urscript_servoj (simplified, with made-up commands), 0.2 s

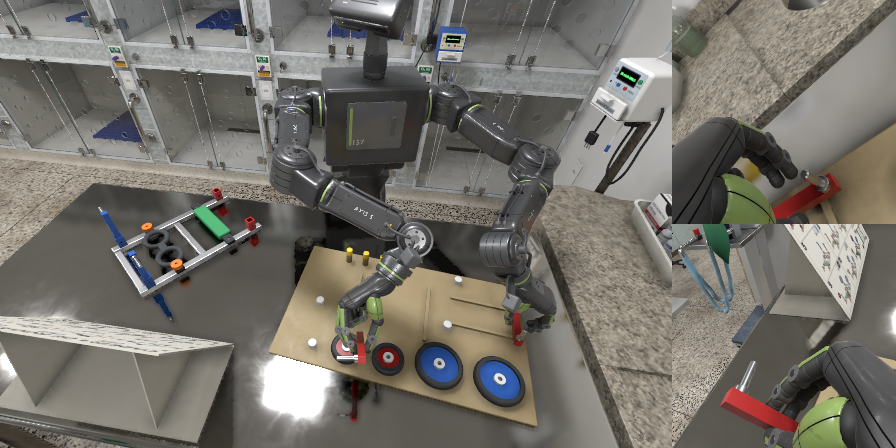R joints 93 5 -104 61 50 -98 173, 676 -121 123, 71 -6 -70, -16 -98 -9, 8, tips 15 33 124, 24 56 125, 5 57 125, -10 43 56, -22 42 51. L joints 85 26 -91 67 52 -99 110, 619 253 50, -1 0 -100, -35 -94 0, 29, tips 15 -25 124, 23 -68 125, 7 -69 125, -10 -40 66, -21 -39 59. Torso joints 437. Base. Camera 975 -200 725, -72 8 -69, 10 100 1
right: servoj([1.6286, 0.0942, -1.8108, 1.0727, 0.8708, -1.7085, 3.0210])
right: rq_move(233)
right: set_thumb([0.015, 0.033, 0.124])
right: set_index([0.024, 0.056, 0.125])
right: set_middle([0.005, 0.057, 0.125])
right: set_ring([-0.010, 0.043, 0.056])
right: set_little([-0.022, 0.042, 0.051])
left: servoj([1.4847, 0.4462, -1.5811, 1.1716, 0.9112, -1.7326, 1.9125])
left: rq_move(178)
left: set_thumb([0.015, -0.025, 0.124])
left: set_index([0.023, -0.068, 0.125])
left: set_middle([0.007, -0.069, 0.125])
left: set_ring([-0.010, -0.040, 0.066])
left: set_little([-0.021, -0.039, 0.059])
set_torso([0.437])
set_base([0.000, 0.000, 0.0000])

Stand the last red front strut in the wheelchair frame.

right: servoj([1.6291, 0.0949, -1.8105, 1.0745, 0.8708, -1.7095, 3.0217])
right: rq_move(255)
right: set_thumb([0.019, 0.061, 0.113])
right: set_index([0.021, 0.042, 0.119])
right: set_middle([0.005, 0.044, 0.118])
right: set_ring([-0.010, 0.042, 0.056])
right: set_little([-0.021, 0.041, 0.051])
left: servoj([1.4575, 0.4382, -1.5856, 1.1576, 0.8940, -1.7089, 1.9240])
left: rq_move(196)
left: set_thumb([0.015, -0.028, 0.124])
left: set_index([0.023, -0.066, 0.125])
left: set_middle([0.007, -0.067, 0.125])
set_base([0.000, 0.000, -0.0002])
